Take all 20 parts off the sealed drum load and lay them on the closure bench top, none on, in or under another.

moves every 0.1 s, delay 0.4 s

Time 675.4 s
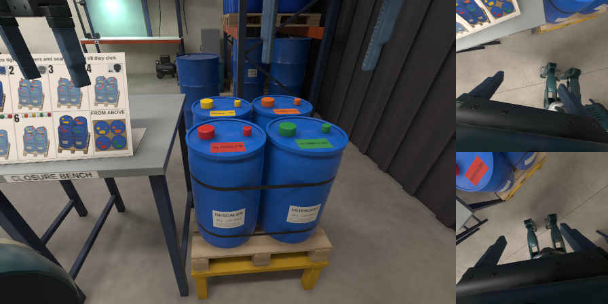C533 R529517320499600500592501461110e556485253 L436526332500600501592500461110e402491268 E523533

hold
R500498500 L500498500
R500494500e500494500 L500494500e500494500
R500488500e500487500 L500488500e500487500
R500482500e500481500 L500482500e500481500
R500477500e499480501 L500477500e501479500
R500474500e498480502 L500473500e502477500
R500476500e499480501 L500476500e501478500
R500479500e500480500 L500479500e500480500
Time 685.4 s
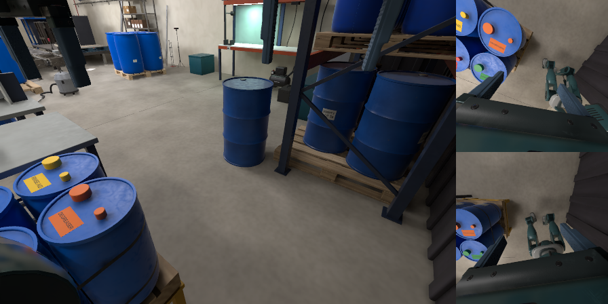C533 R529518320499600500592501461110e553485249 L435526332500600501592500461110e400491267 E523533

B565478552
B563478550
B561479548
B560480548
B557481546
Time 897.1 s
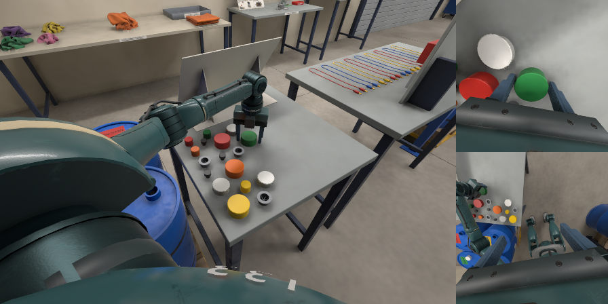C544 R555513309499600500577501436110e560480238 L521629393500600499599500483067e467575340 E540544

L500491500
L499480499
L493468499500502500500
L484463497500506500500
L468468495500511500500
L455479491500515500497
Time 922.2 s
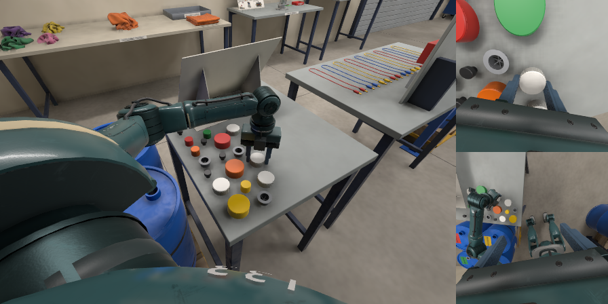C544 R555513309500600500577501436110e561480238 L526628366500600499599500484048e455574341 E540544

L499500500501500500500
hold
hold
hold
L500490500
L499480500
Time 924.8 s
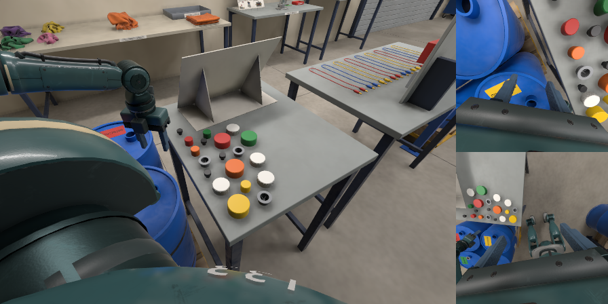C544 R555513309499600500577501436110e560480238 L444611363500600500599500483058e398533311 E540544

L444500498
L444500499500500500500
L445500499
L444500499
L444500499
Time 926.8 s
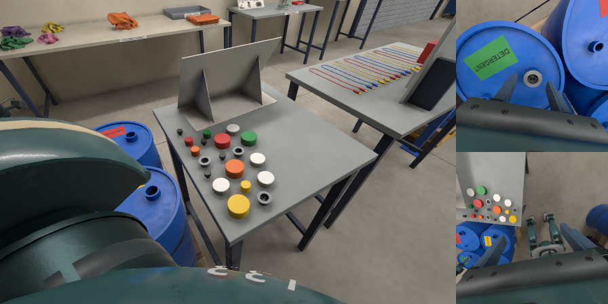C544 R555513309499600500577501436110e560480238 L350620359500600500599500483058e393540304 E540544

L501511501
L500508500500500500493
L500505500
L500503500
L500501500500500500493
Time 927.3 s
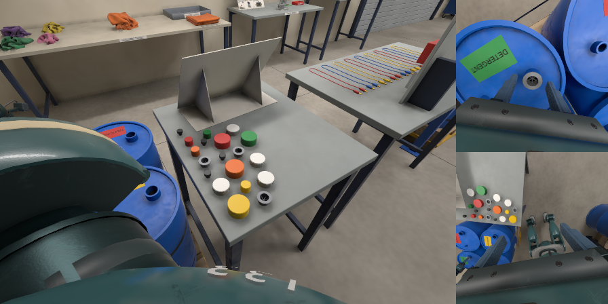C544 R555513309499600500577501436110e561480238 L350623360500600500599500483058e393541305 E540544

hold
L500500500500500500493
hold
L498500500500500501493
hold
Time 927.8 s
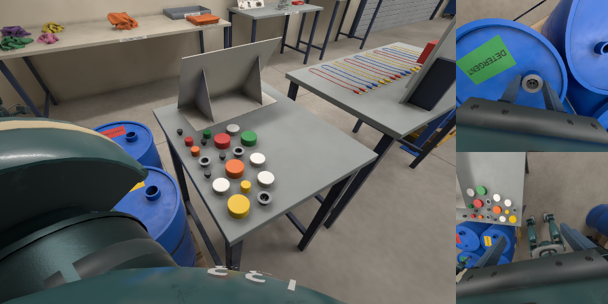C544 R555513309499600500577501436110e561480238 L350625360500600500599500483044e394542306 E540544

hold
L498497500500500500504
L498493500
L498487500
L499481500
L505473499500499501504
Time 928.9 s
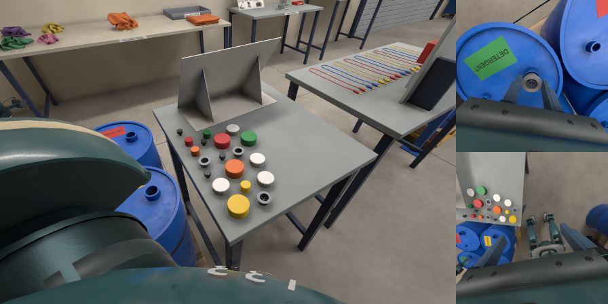C544 R555513309499600500577501436110e560480238 L351618360500600500599500483039e392538303 E540544

L556498506500498499500
L556500506500498499500
L556501506500497499500
L555500506
L556500506499498500500
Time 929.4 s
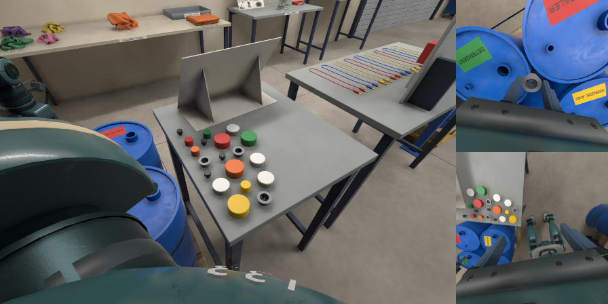C544 R555513309500600500577501436110e560480238 L374608363499600500599501487039e391526295 E540544

L556500507499498500500
L556501507500498500500
L555500506500498499500
L555500506500497499500
L555500506
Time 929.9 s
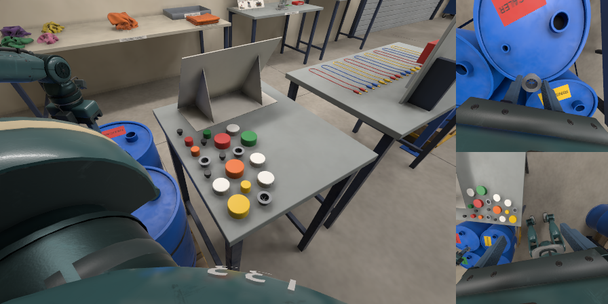C544 R555513309500600500577501436110e561480238 L403607366500600500600500491039e393524298 E540544

L555500506500498500500
L555500507500498500500
L555500507500498500500
L556500506500498500500
L555500506501497500500
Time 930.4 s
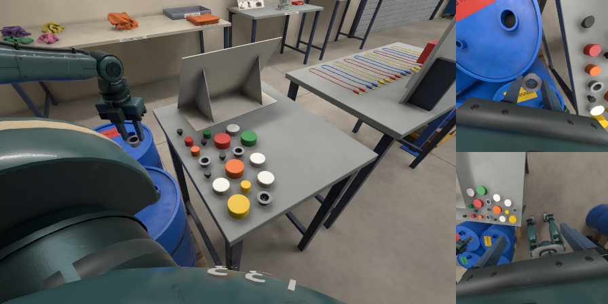C544 R555513309500600500577501436110e560480238 L430608369500600500600500495039e397530308 E540544

L555500507
L556500507500498500500
L556500507500498500500
L555500507501498500500e543522524
L555500506501498499500e546517522
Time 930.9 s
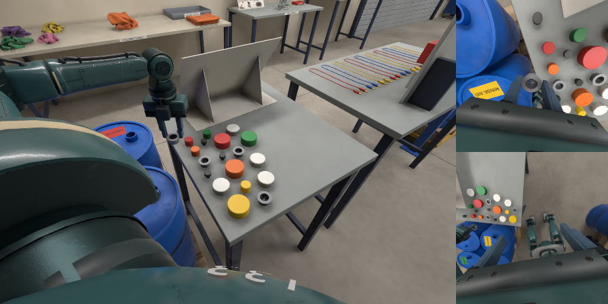C544 R555513309500600500577501436110e560480238 L462608373500600500600500499039e407547323 E540544

L556499506500498499500
L556500506500498500500
L555501506501498500500
L556503506501498500500
L555508506500497500500
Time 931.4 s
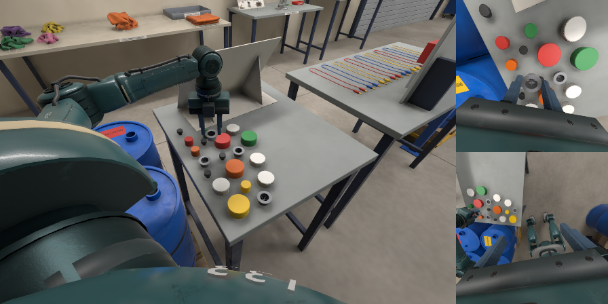C544 R555513309500600500577501436110e560480238 L492607377500600500600500503039e429561337 E540544

L553513506
L543522506501498499500
L532530505
L517532502
L506529501
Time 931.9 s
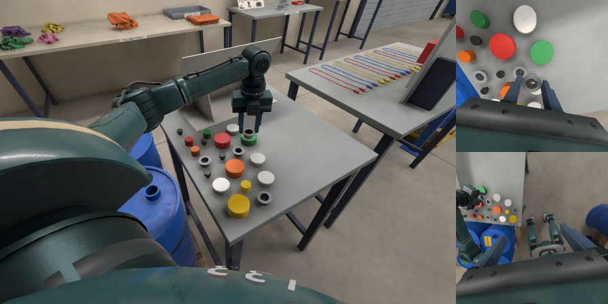C544 R555513309500600500577501436110e560480238 L521609380499600499600501507039e458566343 E540544

L499521501
L499513500
L500506500
hold
hold
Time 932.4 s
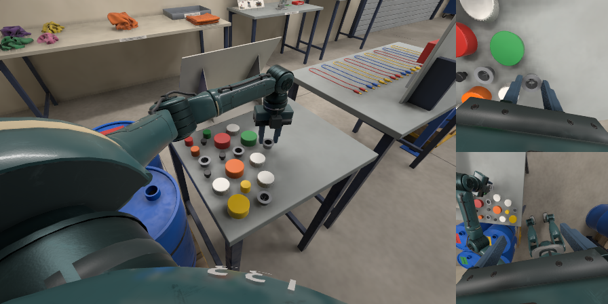C544 R555513309500600500577501436110e560480238 L536622382500600500600500509039e473571341 E540544

hold
L500502500500500500513
hold
hold
hold
L499500500
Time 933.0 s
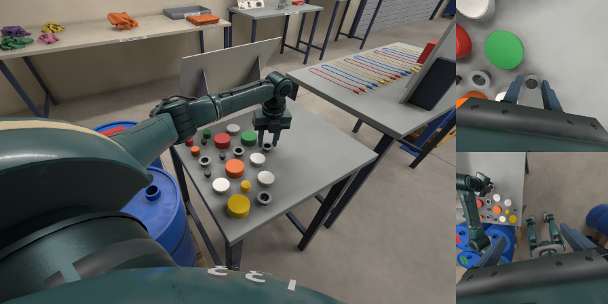C544 R555513309500600500577501436110e561480238 L535625382500600500600500509039e473572341 E540544

hold
hold
hold
L500491500
L499481499
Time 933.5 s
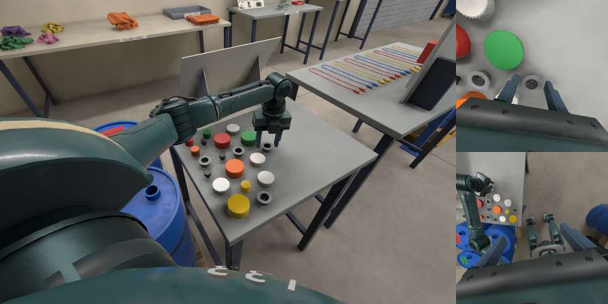C544 R555513309499600500577501436110e560480238 L535626382500600500600500509052e473572341 E540544

L495469497e491486506
L488462494
L477462489
L467467483499500500540
L460475479499500500540
L456481477499500501540
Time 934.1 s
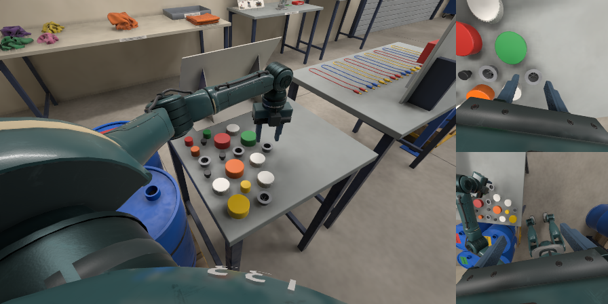C544 R555513309499600500577501436110e560480238 L535619381500600500600500509052e471569342 E540544

L454488475499500501540
L453492475499500500537
L452495475
L452497475
L453499474
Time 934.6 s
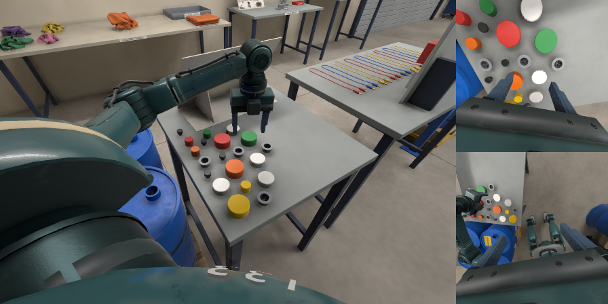C544 R555513309499600500577501436110e561480238 L515602371500600500600500509078e451566343 E540544

L452500474
L452500475
L452500475
L453500474
L453500474e466449455
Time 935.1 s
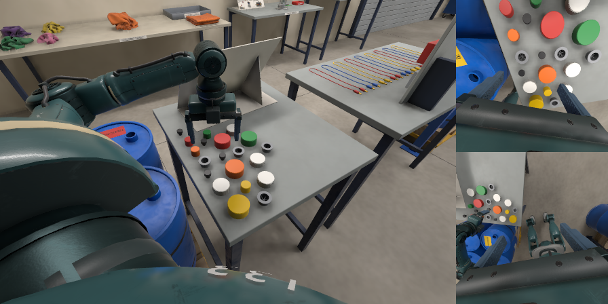C544 R555513309499600500577501436110e561480238 L490600358501600500600499509110e423560334 E540544

L453500475e472453451
L456500477e479461451
L462500480e487467457
L470500484
L478500489
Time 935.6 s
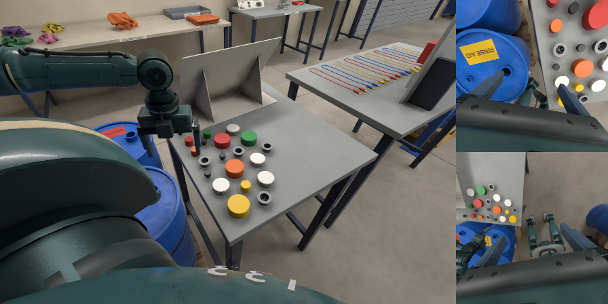C544 R555513309499600500577501436110e561480238 L465600344500600500600500509110e400535314 E540544

L485500492
hold
L498500499
hold
hold
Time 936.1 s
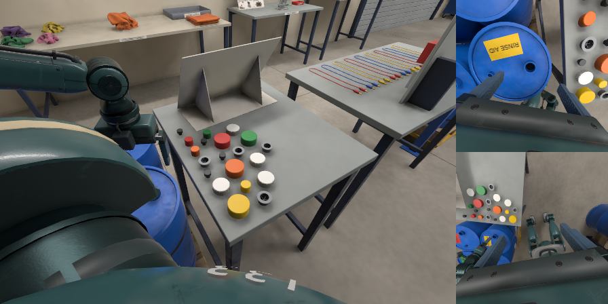C544 R555513309499600500577501436110e560480238 L449600335501600500600499509110e393519293 E540544

hold
hold
hold
hold
hold
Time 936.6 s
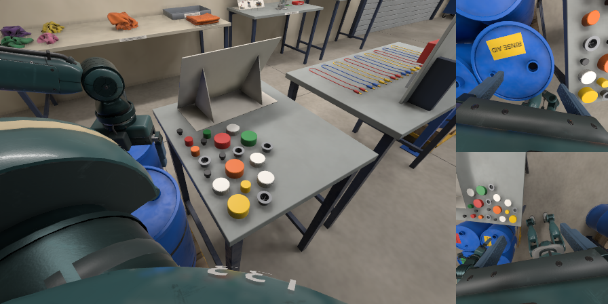C544 R555513309499600500577501436110e560480238 L448600335500600500600500509110e392518291 E540544

hold
hold
hold
hold
hold
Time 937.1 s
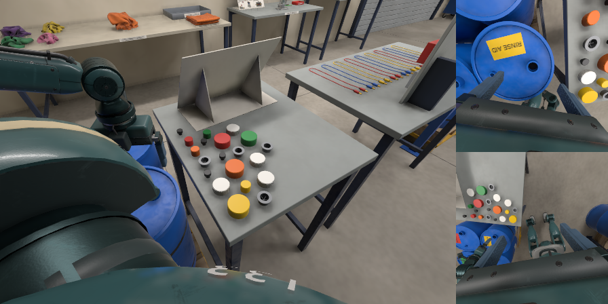C544 R555513309500600500577501436110e560480238 L448600335500600500600500509110e392518291 E540544

done
